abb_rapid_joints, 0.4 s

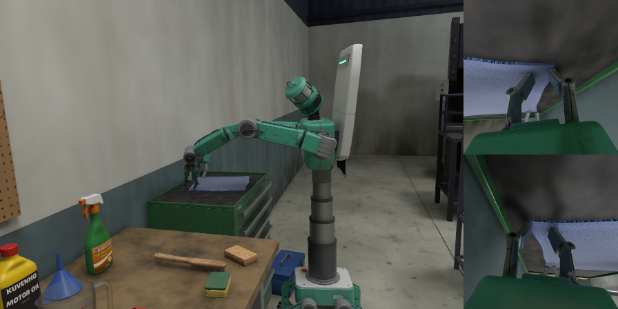R joints 98 12 59 42 -45 -62 -54, 725 -155 78, 12 35 -93, -95 32 0, 31. L joints 110 -7 1 47 26 -54 -76, 717 129 76, 14 -35 -92, 94 35 1, 28. Torso joints 362. Base. Camera 213 2010 594, 14 -97 -17, -99 -13 -5
T_ROB_R: MoveAbsJ [97.6,12.2,58.8,41.6,-44.6,-62.4,-53.5], vmax, fine, tool0;
T_ROB_R: g_MoveTo 30.8;
T_ROB_L: MoveAbsJ [109.9,-7.0,1.3,47.2,26.0,-53.9,-76.1], vmax, fine, tool0;
T_ROB_L: g_MoveTo 27.9;
Set_torso [362.0];
Set_base [0.0,0.0,0.0];

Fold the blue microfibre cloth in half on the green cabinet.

T_ROB_R: MoveAbsJ [98.3,13.2,58.2,45.2,-44.9,-60.6,-51.9], vmax, fine, tool0;
T_ROB_R: g_MoveTo 21.5;
T_ROB_L: MoveAbsJ [110.9,-7.5,1.6,50.3,26.1,-52.2,-76.3], vmax, fine, tool0;
T_ROB_L: g_MoveTo 8.1;
Set_base [0.0,-0.1,0.0];
